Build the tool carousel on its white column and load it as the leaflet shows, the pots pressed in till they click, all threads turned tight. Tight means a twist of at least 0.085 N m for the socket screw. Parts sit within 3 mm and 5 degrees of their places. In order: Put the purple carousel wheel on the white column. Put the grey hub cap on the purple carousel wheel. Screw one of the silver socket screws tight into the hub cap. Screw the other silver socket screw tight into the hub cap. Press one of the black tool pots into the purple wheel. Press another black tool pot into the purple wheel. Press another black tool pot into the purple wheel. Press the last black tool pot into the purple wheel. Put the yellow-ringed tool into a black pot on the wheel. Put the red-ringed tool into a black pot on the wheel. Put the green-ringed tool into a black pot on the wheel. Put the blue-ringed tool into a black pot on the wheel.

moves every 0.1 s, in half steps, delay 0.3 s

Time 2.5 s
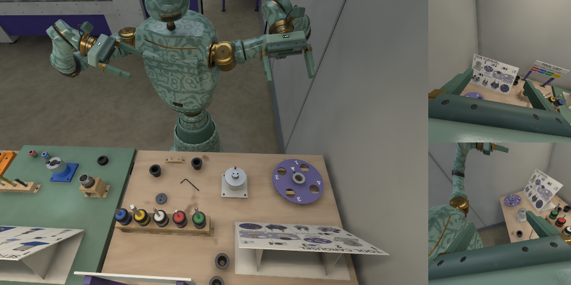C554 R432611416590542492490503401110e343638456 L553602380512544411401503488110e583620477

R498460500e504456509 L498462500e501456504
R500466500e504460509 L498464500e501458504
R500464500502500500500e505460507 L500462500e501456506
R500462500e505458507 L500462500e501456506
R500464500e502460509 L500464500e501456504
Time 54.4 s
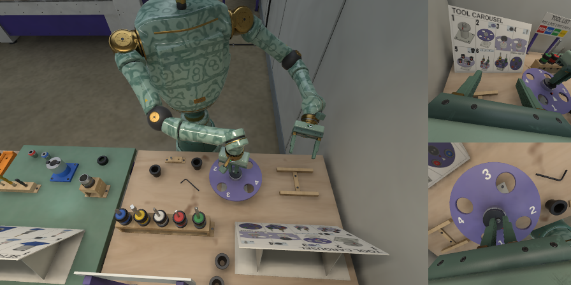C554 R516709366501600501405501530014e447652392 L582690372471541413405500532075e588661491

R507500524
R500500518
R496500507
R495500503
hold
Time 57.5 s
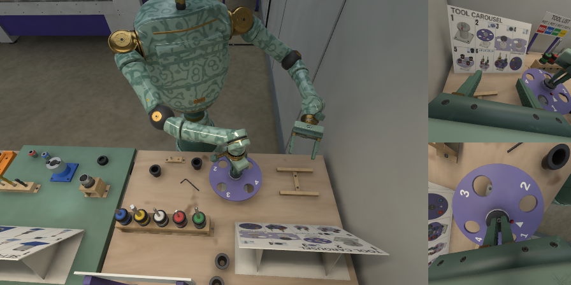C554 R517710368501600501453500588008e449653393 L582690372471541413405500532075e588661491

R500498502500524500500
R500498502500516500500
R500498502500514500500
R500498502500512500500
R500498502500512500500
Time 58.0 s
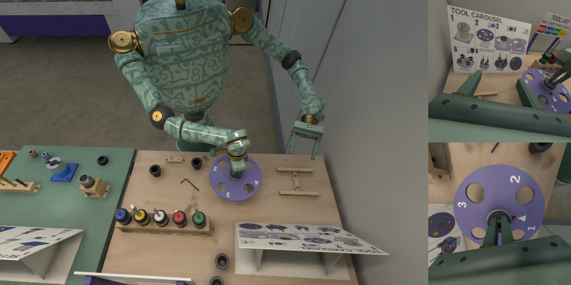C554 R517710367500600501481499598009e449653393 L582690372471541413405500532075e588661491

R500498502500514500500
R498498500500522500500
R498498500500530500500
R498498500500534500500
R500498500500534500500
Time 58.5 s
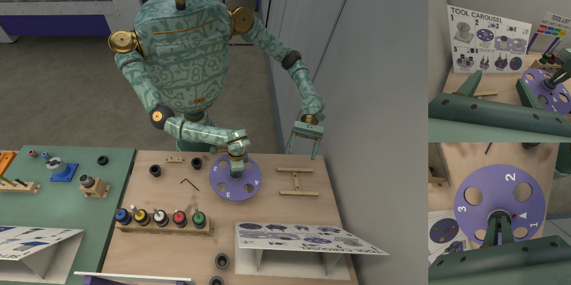C554 R517710367500600501492499600009e449653393 L581690372471541413405500532075e588661491

R500498500500534500500
R500498500500534500500
R500498500500534500500
R498498502500532500500e499494494
R498498502500518500500
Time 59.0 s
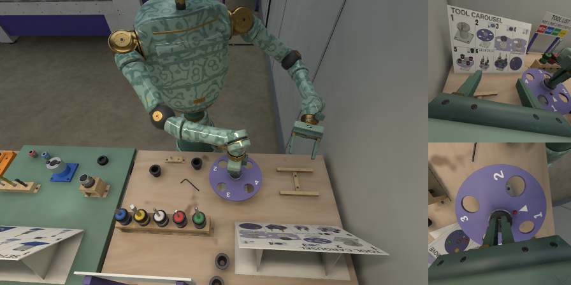C554 R517710367500600501522499597009e449653394 L581690372471541413405500532075e588661491

hold
hold
R498498502500540500500
R498498500500578500500
R498498500500590500500
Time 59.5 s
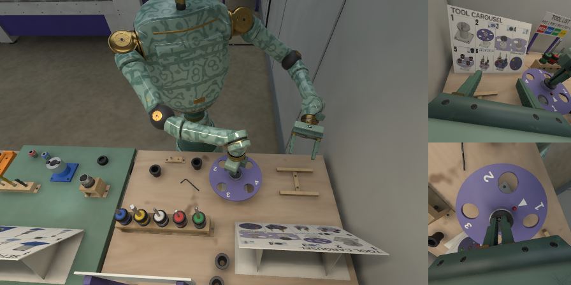C554 R517710367500600501543499590008e449652393 L582690372471541413405500532075e588662491

R498500500500588500500
R500500502500472500500
hold
hold
R500500500
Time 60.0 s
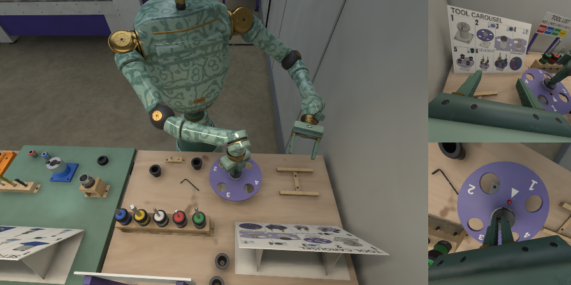C554 R517710367500600501588499548008e449652393 L581690372471541413405500532075e588661491

hold
R500500500500504500500
R502500500500518498500
R502500498500530498500
R502500500500536498500
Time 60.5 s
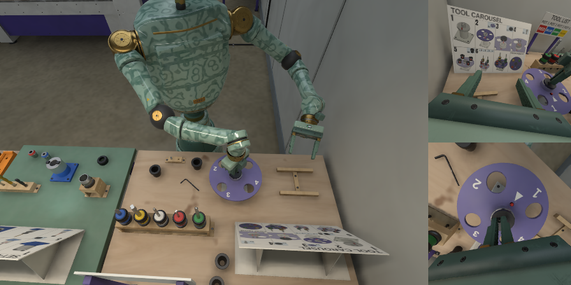C554 R517710367500600501571499571008e449652393 L581690372471541413405500532075e588662491

R502500500498534500500
R502500500500524500500
R502500500500516498500
R502500500500512498500
R502500502500512500500
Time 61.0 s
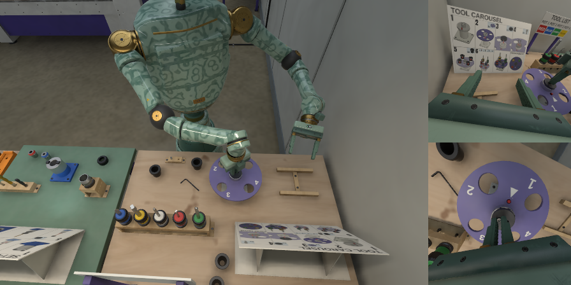C554 R517710367500600501586499550008e449652393 L581690372471541413405500532075e588662491

R502500502500512500500
R502500502500516500500
R502500502500526500500
R500500502500532500500
R500500502500534498500
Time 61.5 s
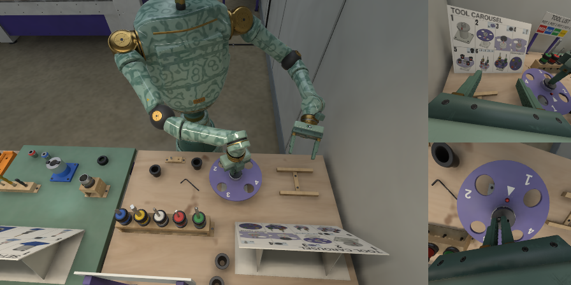C554 R517710366500600501592499540008e449652393 L581690372471541413405500532075e588662491

R500500502500534498500
R502500502500536500500
R502500502500536500500
R502500502500534500500
R502500502500534500500
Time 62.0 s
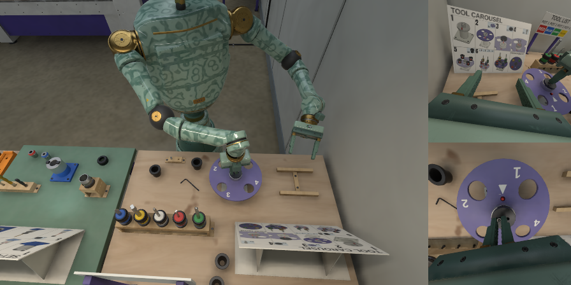C554 R516710366501600502599499511008e449652393 L581690372471541413405500532075e588662491

R500500502500534500500
R502500502498534500500
R500500500498534500500
R502500502500534498500
R500500502500534498500
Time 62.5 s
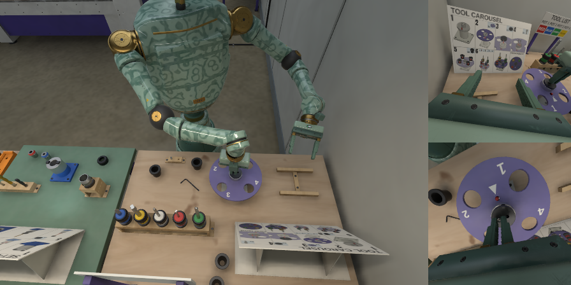C554 R516710367500600501597500475008e449653393 L581690372471541413405500532075e588662491

R500500500500494500500
hold
hold
hold
hold
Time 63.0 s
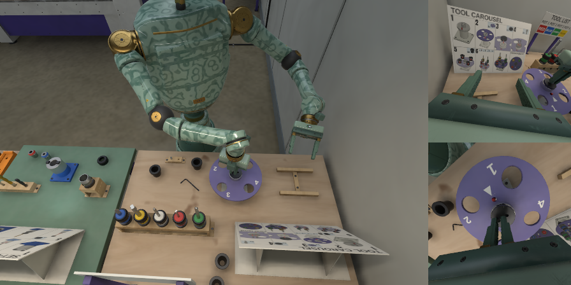C554 R516710367500600501594500466008e448653393 L581690372471541413405500532075e588662491

R500500500498516500500
R500500500498532500500
R500500500500536500500
R500500500500532500500
R500500500500528500500
R500500500500524498500
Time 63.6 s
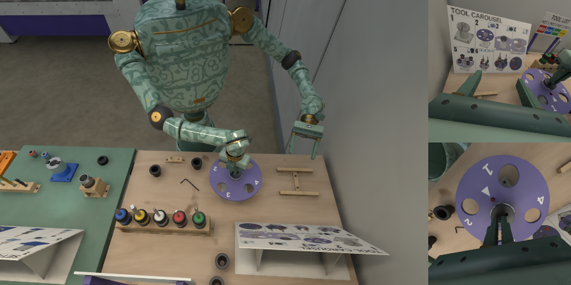C554 R516710367500600501586500450008e448653393 L581690372471541413405500532075e588662491

hold
R502500500500504500500
hold
hold
R500500500500500500500
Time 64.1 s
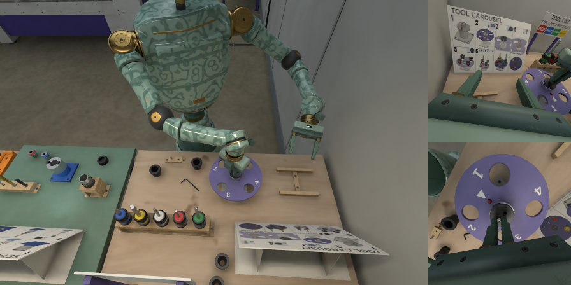C554 R516710367501600501577500437008e448653393 L581690372471541413405500532075e588662491

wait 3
R500500500500500500510
R500500500500500500509
hold
hold
R498492502500500500505
R495478503500498500500
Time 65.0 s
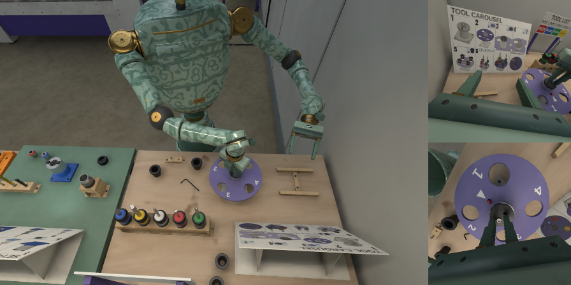C554 R516710367500600501577500437017e448653393 L582690372471541413405500532075e588662491

R484472507500492500500
R459482520500480500500
R436498529500470500500
R427514533500464502500
R427524535502462502500
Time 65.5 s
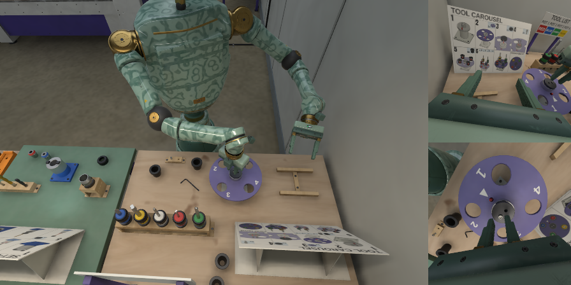C554 R515706367500600501579500439022e446653391 L582690372471541413405500532075e588662491

R427526535502462502500
R427526535502464500500
R427530535502462500500
R427532535502462502500
R427532535502462502500e428526519
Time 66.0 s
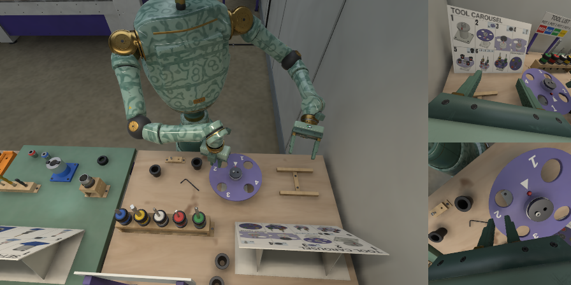C554 R494710377501600499596499471022e420663389 L582690372471541413405500532075e588662491

R425532535502462502500e427524525
R425534535502462502500
R427534535502464500500
R429534536502464500500
R429534534500464500500
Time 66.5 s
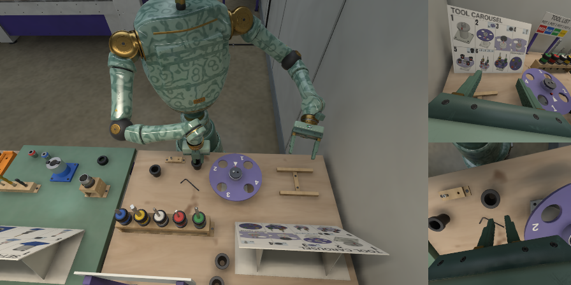C554 R476718385500600500600500503022e404668393 L582690372471541413405500532075e588661491

R427534533500462500500
R429532534500464500500
R429532534502466502500
R438528530502468502500
R457520521500476500500
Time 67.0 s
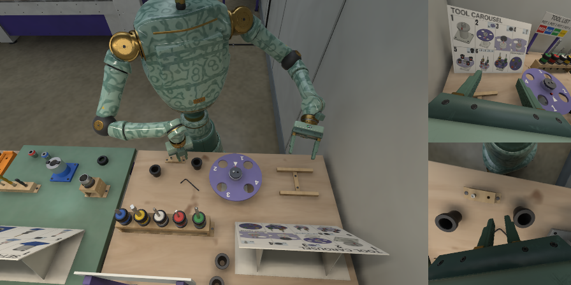C554 R454728395501600500591499541022e379670403 L581690372471541413405500532075e588661491

R473512513500486500500
R488504508
hold
R500500500
hold
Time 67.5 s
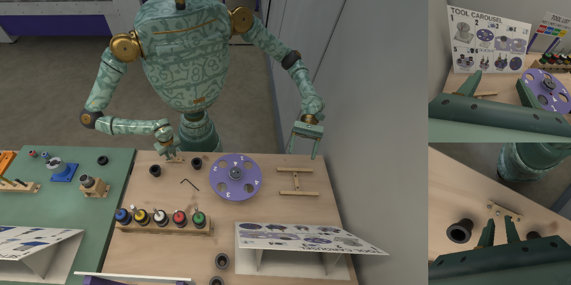C554 R442734401500600500580500560022e370667408 L581690372471541413405500532075e588661491

R500502500
R500508498
R500514498
R500516500
R500514500500500500494
R500508500
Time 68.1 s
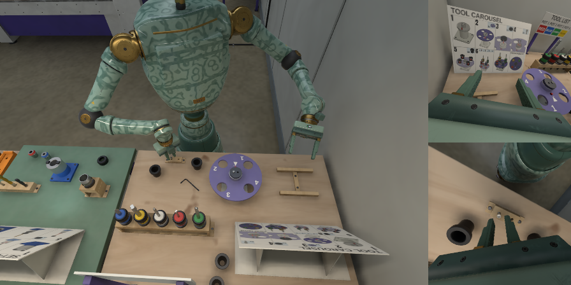C554 R442735401500600500580500560022e370668408 L581690372471541413405500532075e588661491

hold
R498502502
R498500502500500500484
R500500500
hold
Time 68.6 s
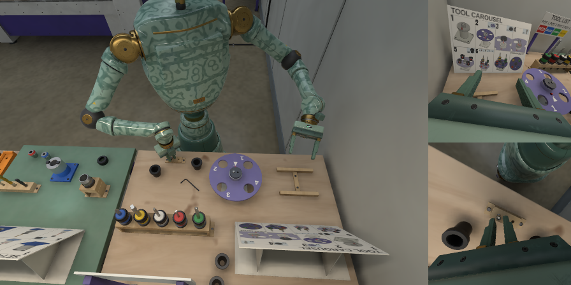C554 R442738400500600500580500560016e371668409 L581690372471541413405500532075e588661491

R500500500
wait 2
R500484500
R502468500500498500500
R518460494500488500500
R538460486500474500500
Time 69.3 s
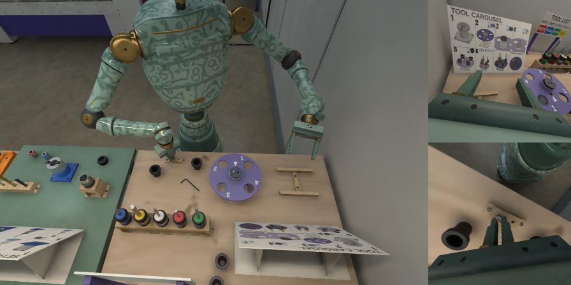C554 R442738401500600500580500560009e371668409 L581690372471541413405500532075e588661491

R549464480500466500500
R554470477500464502500
R556474477500464500500
R554474479500464500500
R554474479500464500500
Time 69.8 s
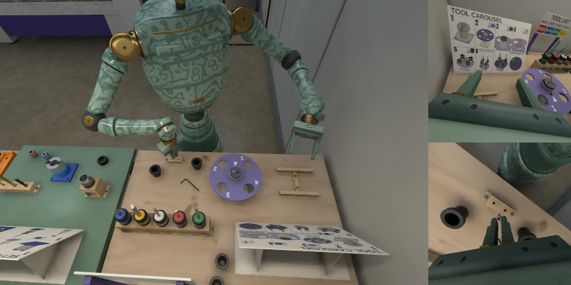C554 R450728397500600500566500575009e379668401 L581690372471541413405500532075e588661491

R554474479500464500500
R554474477500464500500
R556474477500464500500e557498482
R556474479498464500500e556498486
R554474479498464500500e554492485
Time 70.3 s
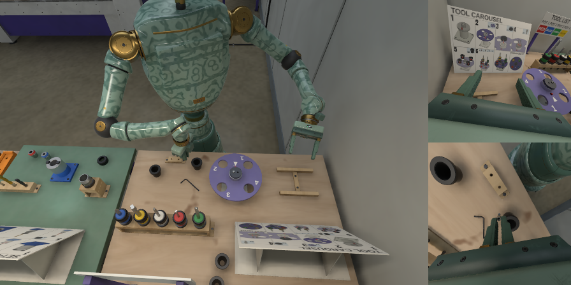C554 R464721392500600500540500592009e391667395 L581690372471541413405500532075e588661491

R554474477500464500500e557488484
R554474477500464500500e556488487
R556472479500462500500
R554474479498464500500
R554476479498464500500
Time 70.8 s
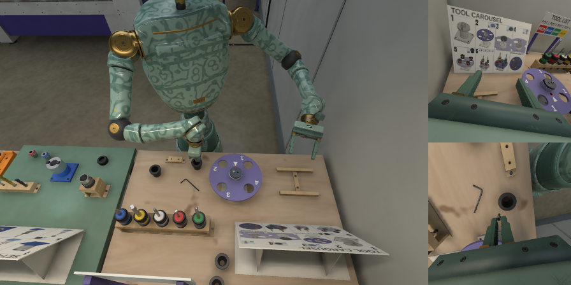C554 R481713385500600501502499600009e410664390 L581690372471541413405500532075e588661491

R556476477500464498500
R556476477500464500500
R554476479498464500500
R554478479498464500500
R554482477498464500500
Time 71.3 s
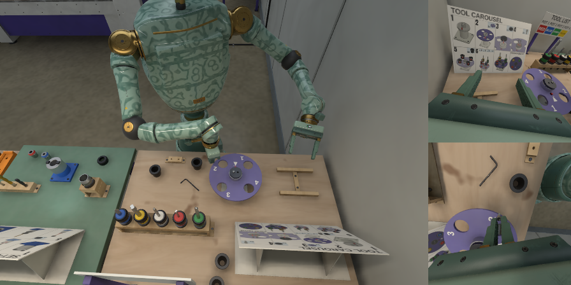C554 R496707379500600501467499594009e427660388 L581690372471541413405500532075e588661491

R556486477498464498500
R556490477498464498500
R554496477498464500500
R549502480498466500500
R538504484498476498500
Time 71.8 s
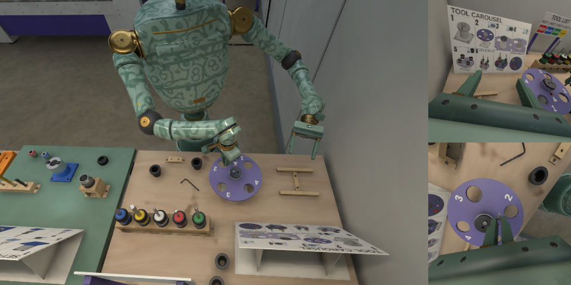C554 R512702373500600501436499577009e443654391 L581690372471541413405500531075e588661491

R525504489498486498500
R510502494498492498500
hold
R498500500500500500500
hold
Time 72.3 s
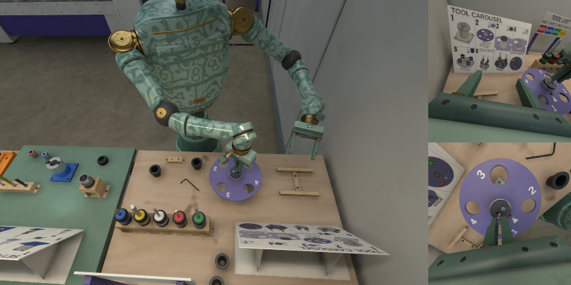C554 R522703368500600500420499560009e454649395 L582690372471541413405500532075e588661491

hold
hold
R500502502
R502506502
R502508502502500498500
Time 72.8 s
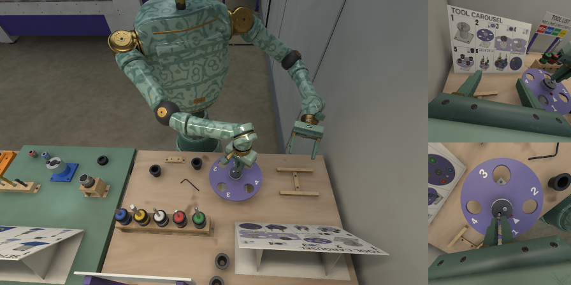C554 R522703368500600500419500559009e454649395 L582690372471541413405500532075e588661491

R502508502
R500506502
R500504502
R500504500
R500504500
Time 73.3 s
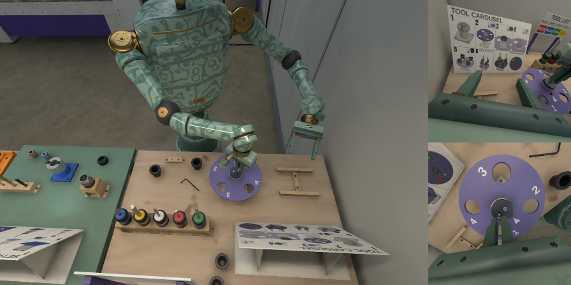C554 R522705369501600501419500559009e455650396 L581690372471541413405500532075e588661491

R500506502
R500508502
R500508500
R500508500
R500508502
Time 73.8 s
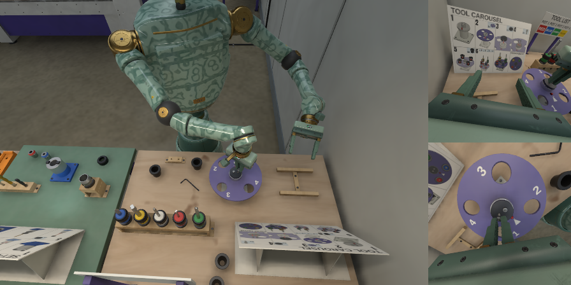C554 R522707369500600501419500559009e455650396 L581690372471541413405500532075e588661491

R500506502
R500500500
hold
hold
hold
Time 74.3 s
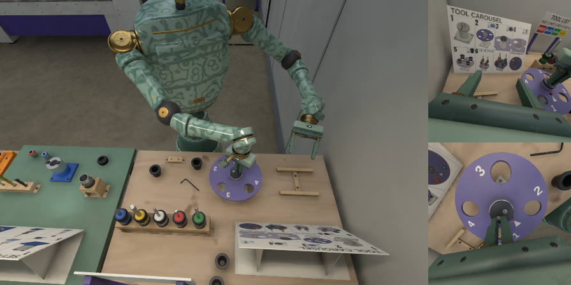C554 R522708369500600501419500559007e455651397 L581690372471541413405500532075e588661491

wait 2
R505500497500536498500
R505500495500574498500
R506500493500586498500
R504500493500588498500
R504500493500588500500
